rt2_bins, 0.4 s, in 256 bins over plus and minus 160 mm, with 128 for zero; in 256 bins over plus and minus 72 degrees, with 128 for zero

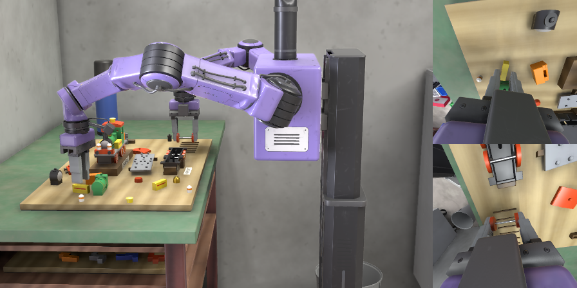R 372 -248 71, 0 0 -100, 100 4 0, 55. L 585 183 63, 0 0 -100, -23 -97 0, 23. Base. Camera 53 1684 526, 11 -96 -24, -99 -11 -2

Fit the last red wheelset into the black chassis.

0 130 182 144 128 128 128 133 128 128 128 128 128 128 192 128 128 128
